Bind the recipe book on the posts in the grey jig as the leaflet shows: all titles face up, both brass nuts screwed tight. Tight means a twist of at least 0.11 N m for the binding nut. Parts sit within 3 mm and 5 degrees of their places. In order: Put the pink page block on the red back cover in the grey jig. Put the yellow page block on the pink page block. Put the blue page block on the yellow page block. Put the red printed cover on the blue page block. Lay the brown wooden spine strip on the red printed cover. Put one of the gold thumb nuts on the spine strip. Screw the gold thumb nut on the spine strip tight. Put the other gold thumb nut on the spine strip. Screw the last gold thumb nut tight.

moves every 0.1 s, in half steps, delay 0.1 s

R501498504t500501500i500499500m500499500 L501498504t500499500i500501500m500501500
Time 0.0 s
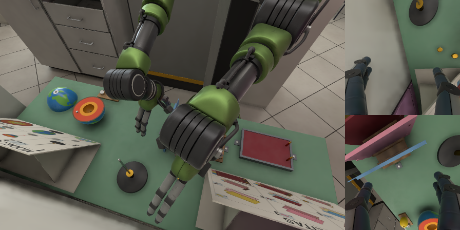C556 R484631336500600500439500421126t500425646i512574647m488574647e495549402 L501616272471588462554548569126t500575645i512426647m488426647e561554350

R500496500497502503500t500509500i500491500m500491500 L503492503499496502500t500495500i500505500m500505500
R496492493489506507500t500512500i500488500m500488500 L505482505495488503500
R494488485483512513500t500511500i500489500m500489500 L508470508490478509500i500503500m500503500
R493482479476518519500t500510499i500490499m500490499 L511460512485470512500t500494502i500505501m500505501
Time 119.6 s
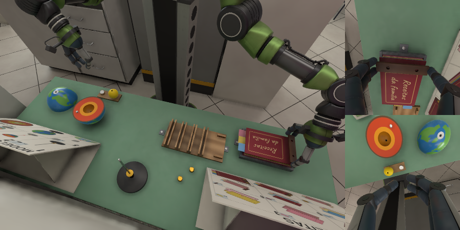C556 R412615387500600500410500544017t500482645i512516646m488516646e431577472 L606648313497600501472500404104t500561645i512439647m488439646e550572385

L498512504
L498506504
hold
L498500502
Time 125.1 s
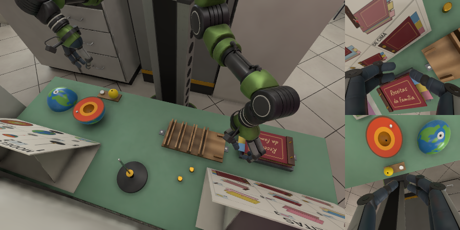C556 R412615387500600500410500544017t500482645i512516646m488516646e431577472 L555639305514592463451539578026t500522629i512479631m488479631e529577394

L462498496503544486500
L460498496503544486500
L460498496503544486500
L460500496503542486500
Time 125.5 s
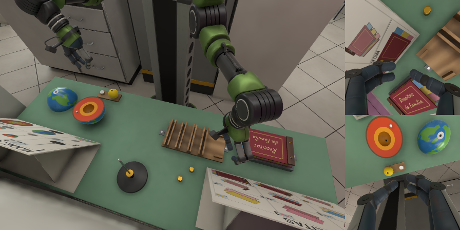C556 R412615387500600500410500544017t500482645i512516646m488516646e431577472 L548639304511592461477540589026t500522629i512479631m488479631e527577394

L462500496501542486500
L462502496501544488500
L462502496503544488500
L462504496503544486500
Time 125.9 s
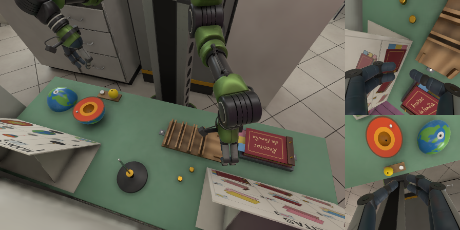C556 R412615387500600500410500544017t500482645i512516646m488516646e431577472 L541639303508591460505539592026t500522629i512479631m488479631e525577394

L462506496503544486500
L462508496503544486500
L464510496505544488500
L464514496505542488500
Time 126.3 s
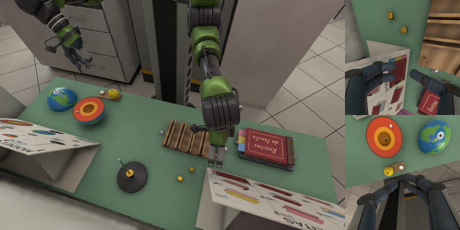C556 R412615387500600500410500544017t500482645i512516646m488516646e431577472 L535640301505592461533536587026t500522629i512479631m488479631e524577394

L466516496507542488500
L468516496509542488500
L472516495516540489500
L474516495522538491500
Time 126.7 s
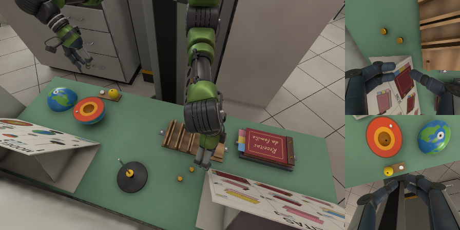C556 R412615387500600500410500544017t500482645i512516646m488516646e431577472 L529643300503593463554529579026t500522629i512479631m488479631e523577392

L476516493526538493500
L476518495528536493500
L478520495528536495500
L478520497526536495500
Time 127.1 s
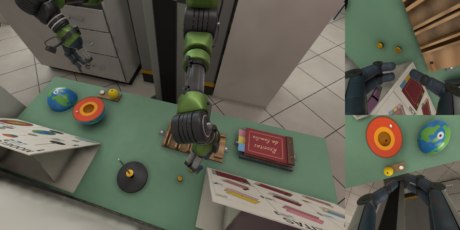C556 R412615387500600500410500544017t500482645i512516646m488516646e431577472 L524647299500598478575514564026t500522629i512479631m488479631e521575385

L480520497522536497500
L482518497520534497500
L486516499516528497500
L488512499514522497500
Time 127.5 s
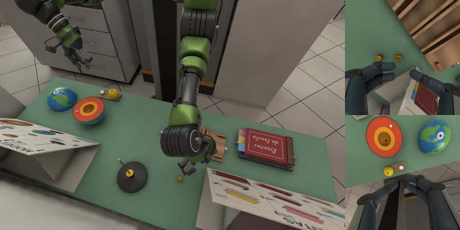C556 R412615387500600500410500544017t500482645i512516646m488516646e431577472 L520651299500600493588504548026t500522629i512479631m488479631e518573377

L492508500510516500500
L494504500506510500500
hold
hold
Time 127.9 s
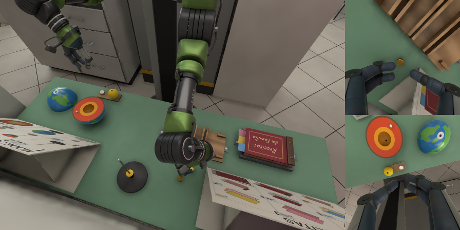C556 R412615387500600500410500544017t500482645i512516646m488516646e431577472 L518653298500600500593500538026t500522629i512479631m488479631e517571373

hold
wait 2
L500508502
L498518502
L498530500
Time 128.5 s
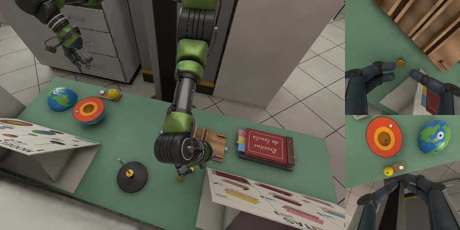C556 R412615387500600500410500544017t500482645i512516646m488516646e431577472 L518653298500600500593500537026t500522629i512479631m488479631e517571373

L496536500
L496536502
L498532504
L498524502
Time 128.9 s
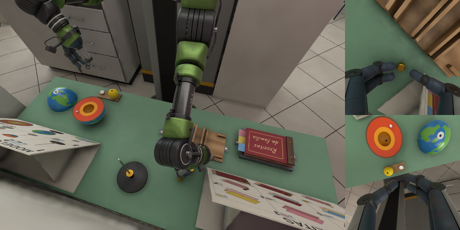C556 R412615387500600500410500544017t500482645i512516646m488516646e431577472 L517660298500600500593500537026t500522629i512479631m488479631e516570369

L498516502
L500508502
hold
hold
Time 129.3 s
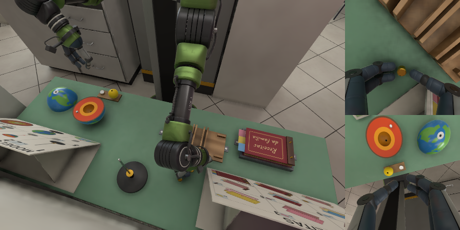C556 R412615387500600500410500544017t500482645i512516646m488516646e431577472 L517663298500600500593500537025t500522629i512479631m488479631e516569368

hold
L500502502t500496500i500505500m500504500
Lt500495500m500505500
Lt500495500i500506500
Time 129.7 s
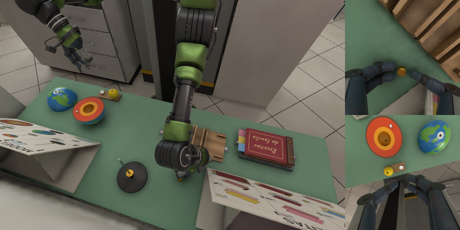C556 R412615387500600500410500544017t500482645i512516646m488516646e431577472 L517663298500600499593500537023t500520629i512481631m488480630e516569368

Lt500495500i500506499m500505500
Lt500495500i500506499m500505500
Lt500495500i500505500m500505500
Lt500500501i500502500m500505500
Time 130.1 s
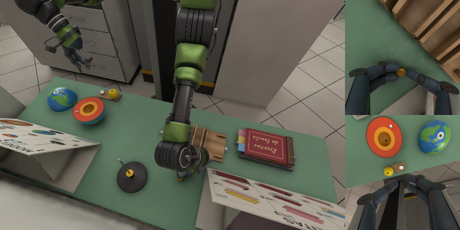C556 R412615387500600500410500544017t500482645i512516646m488516646e431577472 L517663298500600500593500537011t500515629i512487631m488486631e516568367

Lt500499500m500501500
Lt500497498i500502498m500501498
Lt500496497i500503498m500501498
Lt500495497m500503498
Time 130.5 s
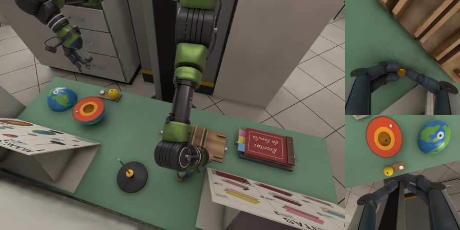C556 R412615387500600500410500544017t500482645i512516646m488516646e431577472 L517663298500600500593500537009t500514630i512488631m488487631e516568367

Lt500496498m500503499
hold
hold
L500492502496500500500t500496498i500504498m500504498
